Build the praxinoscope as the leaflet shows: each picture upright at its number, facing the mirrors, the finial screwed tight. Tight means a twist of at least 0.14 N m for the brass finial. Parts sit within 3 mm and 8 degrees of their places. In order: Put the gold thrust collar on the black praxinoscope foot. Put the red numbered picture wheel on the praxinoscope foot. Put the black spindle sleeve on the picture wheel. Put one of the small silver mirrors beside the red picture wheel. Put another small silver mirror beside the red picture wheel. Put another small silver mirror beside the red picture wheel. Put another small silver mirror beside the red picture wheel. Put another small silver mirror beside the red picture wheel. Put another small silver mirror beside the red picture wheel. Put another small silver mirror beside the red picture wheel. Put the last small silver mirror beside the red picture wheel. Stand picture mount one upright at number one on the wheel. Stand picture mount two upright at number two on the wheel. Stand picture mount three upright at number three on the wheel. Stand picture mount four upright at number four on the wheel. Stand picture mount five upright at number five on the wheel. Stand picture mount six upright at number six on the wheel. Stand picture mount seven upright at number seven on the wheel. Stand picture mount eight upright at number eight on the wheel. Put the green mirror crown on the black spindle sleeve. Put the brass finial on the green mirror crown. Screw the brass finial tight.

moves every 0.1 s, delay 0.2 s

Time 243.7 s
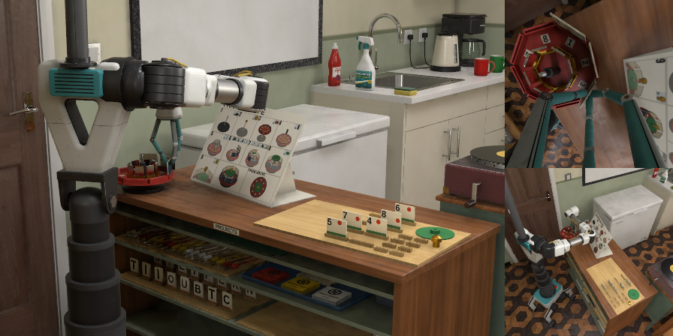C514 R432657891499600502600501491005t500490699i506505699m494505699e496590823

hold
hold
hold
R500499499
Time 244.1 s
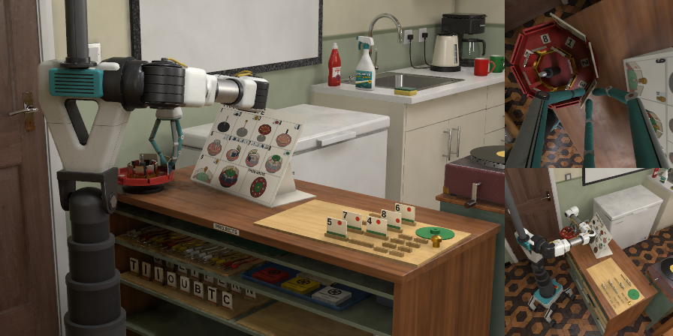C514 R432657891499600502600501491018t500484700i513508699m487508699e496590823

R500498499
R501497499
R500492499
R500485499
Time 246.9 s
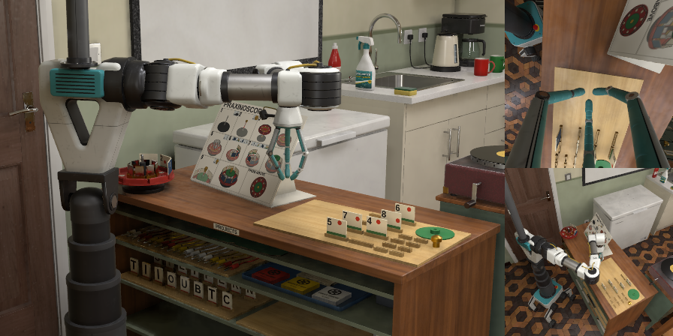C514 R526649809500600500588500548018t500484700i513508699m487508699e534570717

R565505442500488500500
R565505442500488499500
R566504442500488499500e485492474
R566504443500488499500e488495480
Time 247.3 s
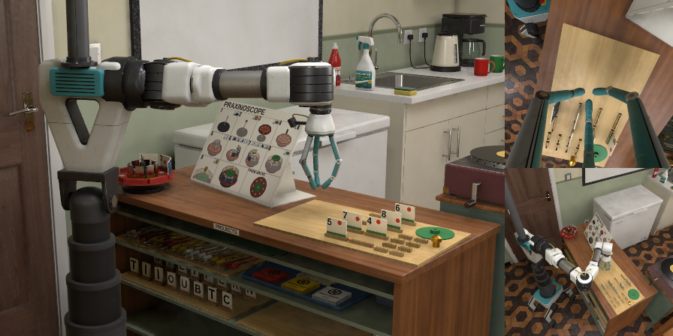C514 R546651791499600500580500560018t500484700i513508699m487508699e527565701

R563505445499488499500e491499485
R557507450500489499500
R545510459500491499500
R531515472500494499500
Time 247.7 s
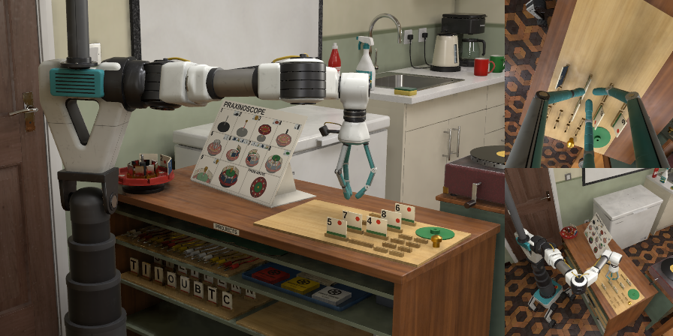C514 R567653773499600500572500570018t500484700i513508699m487508699e522563693

R517519484
R507521493499498499500
R502519497
R499517499
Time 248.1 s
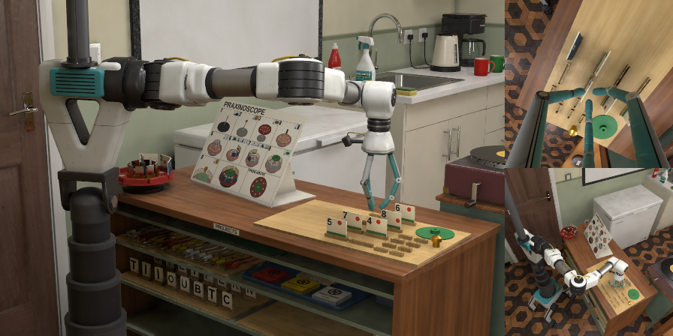C514 R579657762499600501566500575018t500484700i513508699m487508699e522562692

R499513500
R498511500
R499508500
R499506500
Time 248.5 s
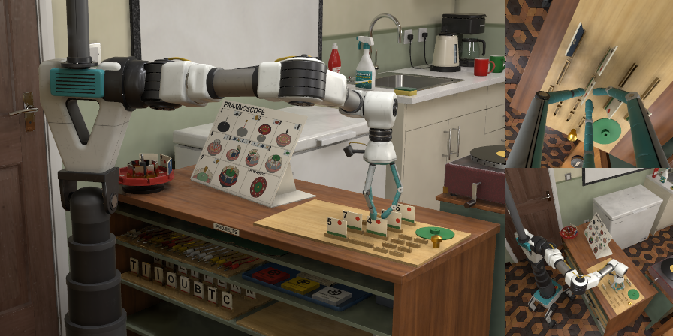C514 R580663761500600500565501576018t500484700i513508699m487508699e523563693

hold
hold
hold
hold
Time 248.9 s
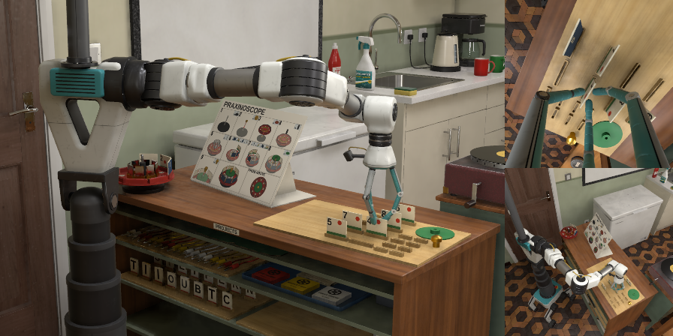C514 R580666761500600500565500576018t500484700i513508699m487508699e523563694

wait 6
Rt500505500i496498500m504498500
hold
Rt500506500i496498500m504498500
Rt500505500i496497500m504498500
Rt500505500m504498500
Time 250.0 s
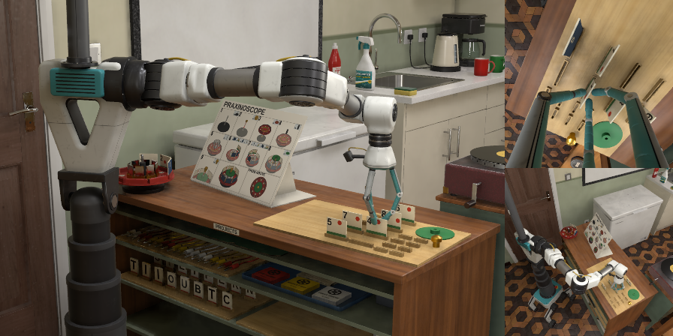C514 R580666761500600500565500576011t500488700i510506699m490506699e523563694

Rt500501500i500499500m504497500
Ri501500500m504497500
Rm504496500
Rt500506498i495497498m503497498
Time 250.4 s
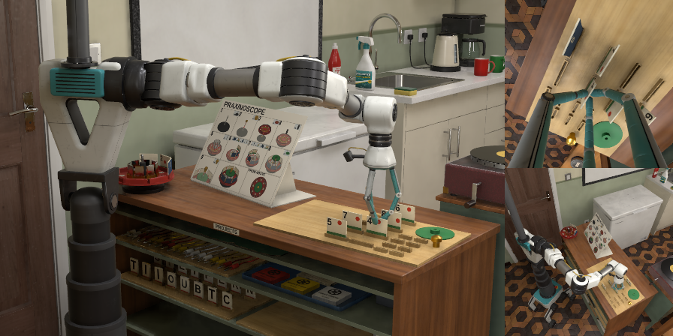C514 R580666761500600500565500576005t500492700i508505700m493505700e523563694

Rt500511496i489494496m508494495
Rt500515494i485491493m513491492
Ri487491494m514490493
R498495501
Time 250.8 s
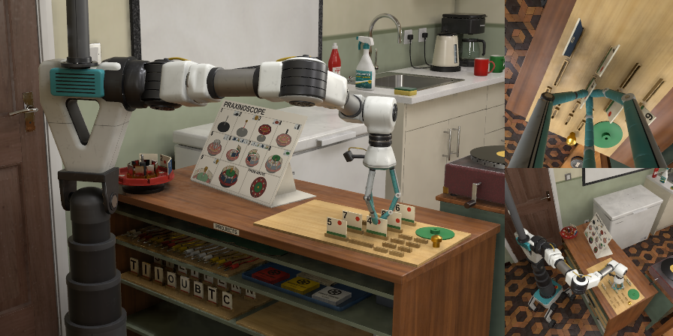C514 R580666761500600500565500576002t500492700i506505699m495504699e523563694

R499489501m513489493
R499477500i488490494
R499463500e497501495
R497448501500499500500e495500492
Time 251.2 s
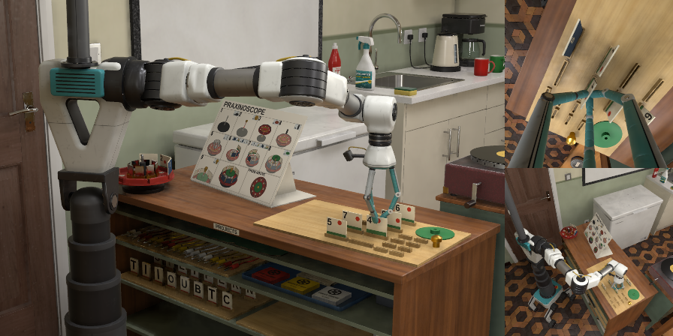C514 R580665761500600500565500576000t500493699i505504698m496504699e523563694

R494434504500496500500e496499494
R485435512500488500500e498499497
R472449524500476500500
R461468535500466500500
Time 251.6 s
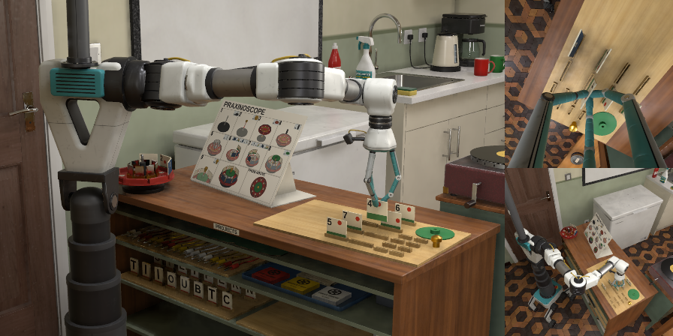C514 R580652762500600500564500577000t500493699i505504698m496504699e521562691

R454484542500459500500
R451492544500457501500
R450496544499456501500i489490495m512488494
R450497543500456501500e513509521
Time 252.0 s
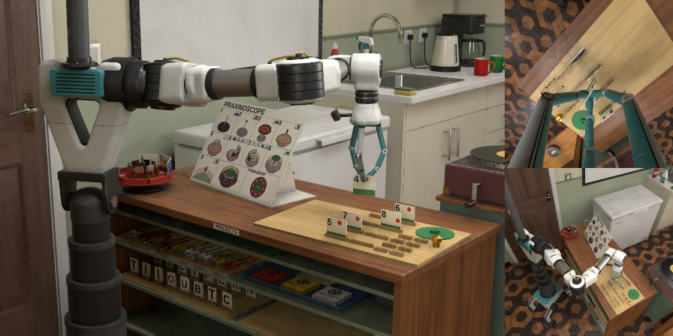C514 R570639771501600500538499592000t500493699i505504698m496504699e521562692

R449497543500456500500
R449497543500456500500
R448497542500456500500
R448497541500457500500
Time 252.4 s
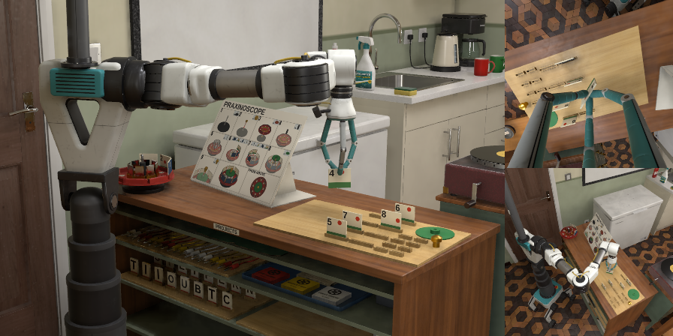C514 R555638785500600500491500600000t500493699i505504699m496504699e525564698

R448497541500457501500
R448497540500456501500
R448497539500456501500
R447498539501456501500
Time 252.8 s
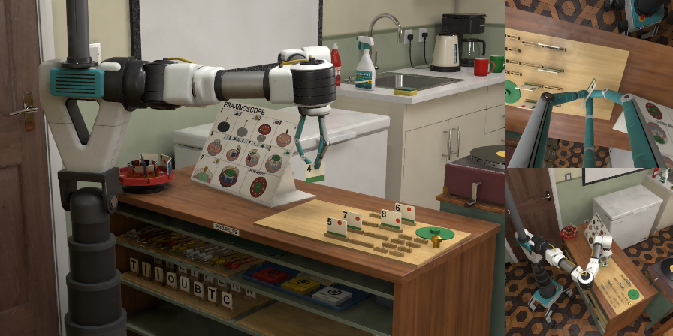C514 R540637799501600500446501584000t500493699i505504699m496504699e530566708

R446497538501456501500
R446497538501456500500
R446497538500456500500
R446497537500457500500
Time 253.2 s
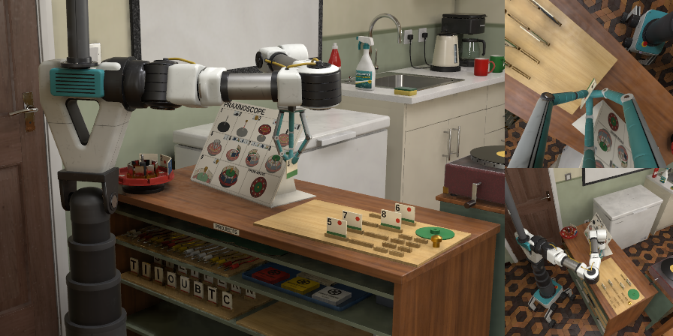C514 R524637812500600500413500549000t500493699i505504699m496504699e535570721

R445498536500457500500e504510555
R445498536501457500500i490489494m512487493e500510557
R445497536501456500500e497509559
R444497535501456500500e494510559
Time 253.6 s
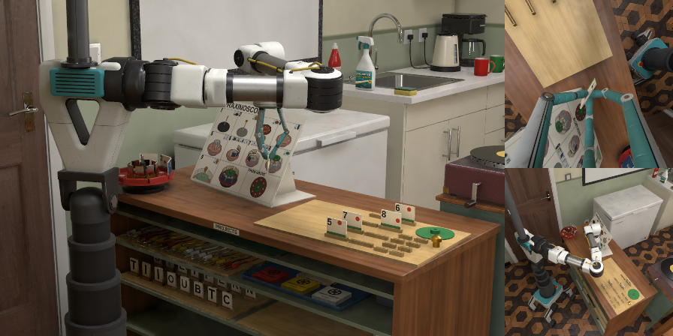C514 R507637824500600500400500504000t500493699i505504699m496504699e538574739

R444497534500456500500e491510560
R443498534500456500500e488509560
R443498534500456500500
R443498533501456500500i491490495m511488494
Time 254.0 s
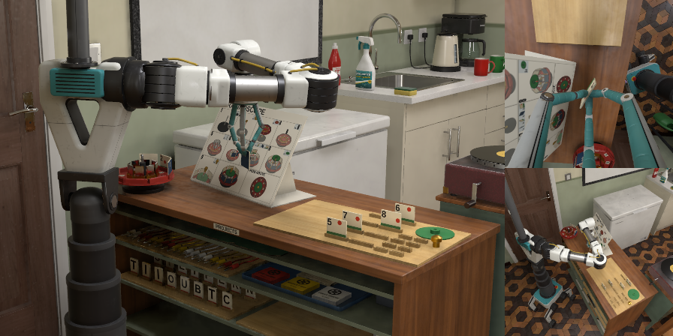C514 R491636836500600500410500457000t500492699i505503698m496503699e537577759

R443498533501457500500
R442498532501457501500
R442498532500457500500
R442498531500456500500
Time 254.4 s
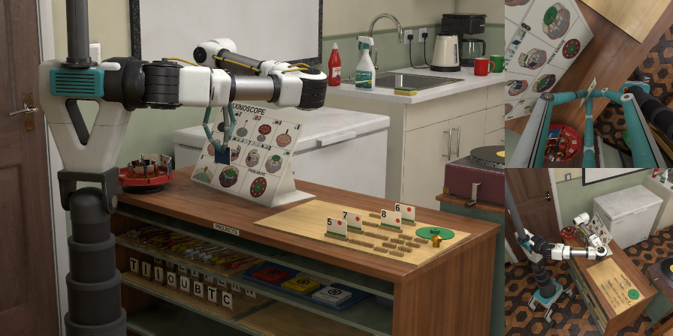C514 R473636848500600500440500420000t500492699i505503698m496503699e531580779

R442498531501456500500e466498552
R441498530501456500500e466488548
R441498530501456500500e464485546
R441498529501456500500e460489545
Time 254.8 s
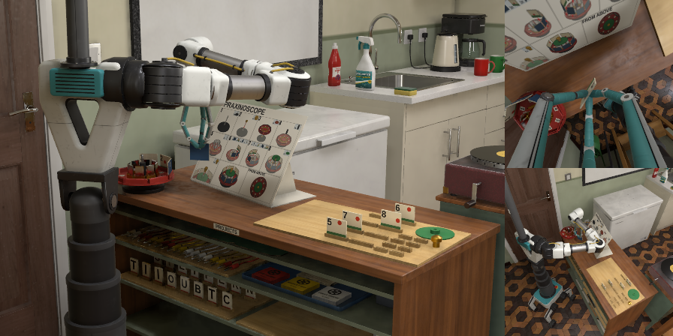C514 R456636858500600500484500401000t500492699i505503698m496503699e521582798

R440498529501456500500e457495543
R444505527501459501500e457503538
R450516524501463501500e461510531
R462529517500472501500t499514495i492490496m511487494e471516521
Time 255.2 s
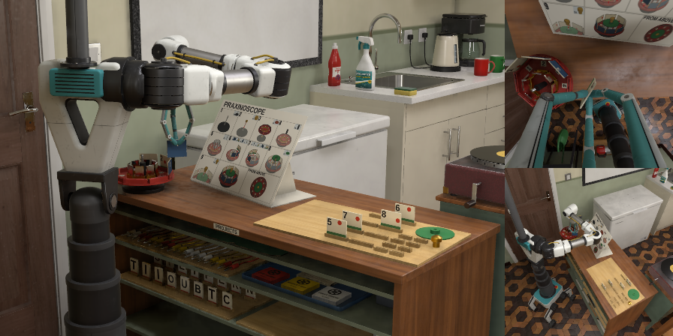C514 R437636868500600500531500405000t500492699i505503698m496503699e509578814

R477540510
R489539504501492500500
R496530500i486492494m514492494
R498519499
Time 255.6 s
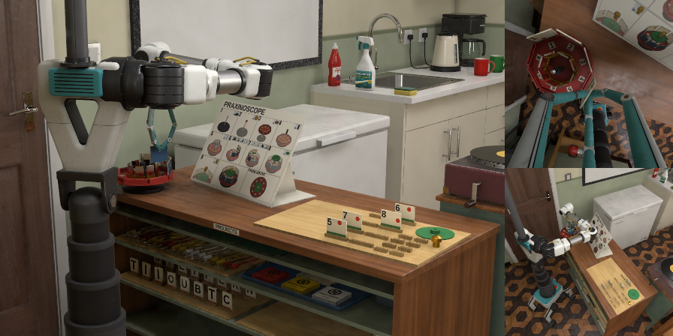C514 R424643875500600499561499421000t500492699i505503699m496503699e498581822

R499510499
R499505499
Rm513490493
hold
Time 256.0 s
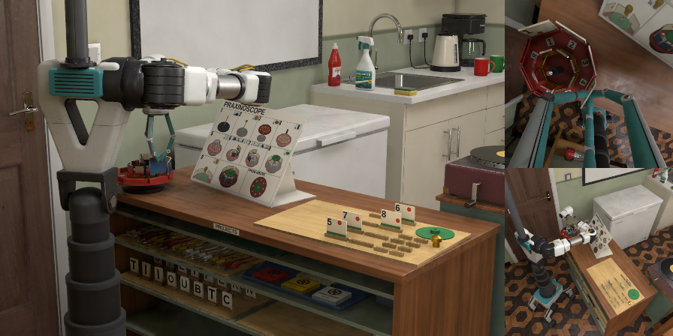C514 R423651876500600500563500423000t500493699i505504699m496504699e498586822

hold
hold
hold
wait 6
R498501498
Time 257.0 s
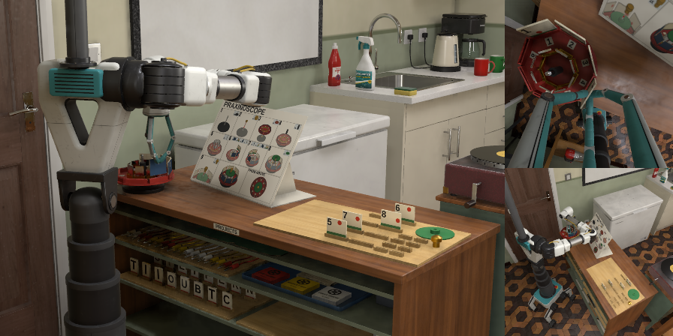C514 R424652876500600500563500422000t500493699i505504699m496504699e498586822

R498502498501501501500t500513495i487490494m513489493
R498503498
R499503498
R500503499
R499504499
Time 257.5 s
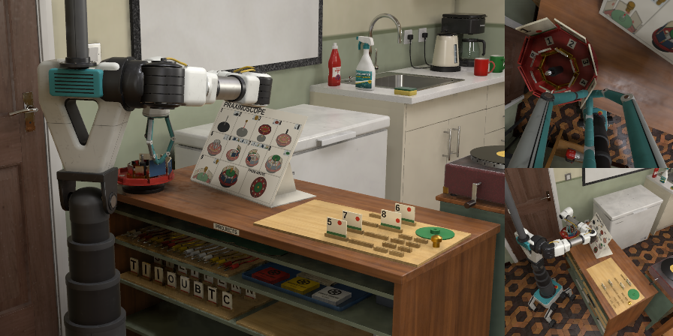C514 R423653875499600501563501422000t500493699i505504699m496504699e498587821

R499506499
R499507499
R499508499
R499508499
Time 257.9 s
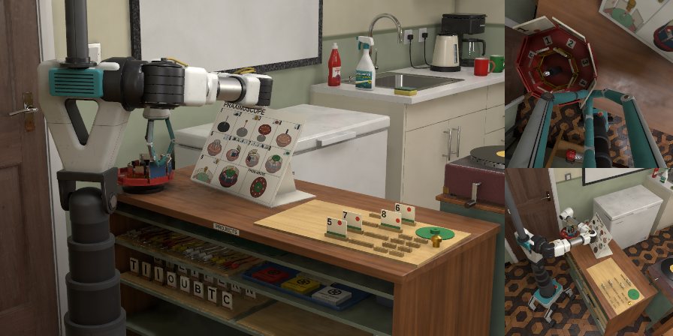C514 R423654875499600501563502422000t500493699i505504699m496504699e498588821

R499506500
R499504500
hold
hold
